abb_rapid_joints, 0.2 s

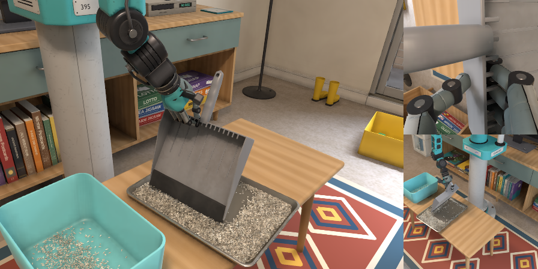R joints 12 81 106 -37 -3 70, 433 96 211, 9 60 -80, 10 -80 -59, 0, tips 0 -7 120, 19 6 123, 0 6 123, -19 5 123. Camera 961 -445 578, -59 64 -48, 72 70 4
MoveAbsJ [12.4,80.7,106.0,-36.9,-2.9,70.4], vmax, fine, tool0;
g_MoveTo 0.0;
Set_thumb [0.0,-6.6,120.2];
Set_index [19.3,6.3,122.9];
Set_middle [0.0,5.5,122.7];
Set_ring [-19.3,4.6,122.7];

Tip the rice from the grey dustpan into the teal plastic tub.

MoveAbsJ [5.7,75.4,111.5,-34.4,-6.6,73.9], vmax, fine, tool0;
g_MoveTo 0.1;
Set_thumb [0.0,12.7,108.9];
Set_index [19.3,-10.6,113.7];
Set_middle [0.0,-7.7,116.2];
Set_ring [-19.3,-5.4,117.9];
